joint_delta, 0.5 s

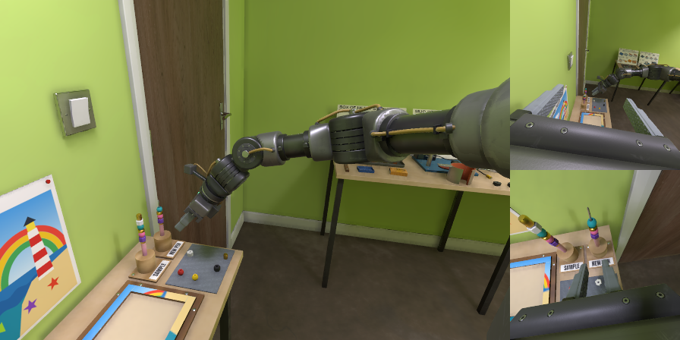R joints 69 37 -84 64 -36 -4 -103, 738 -287 105, 55 34 -76, 53 -85 0, 25. L joints 63 45 -23 123 -64 1 -89, 536 146 504, 45 -86 -24, -89 -44 -9, 110. Torso joints 789. Camera 180 79 524, 59 -71 -37, -76 -65 2

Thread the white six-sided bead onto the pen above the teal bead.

R440515488498566529449500
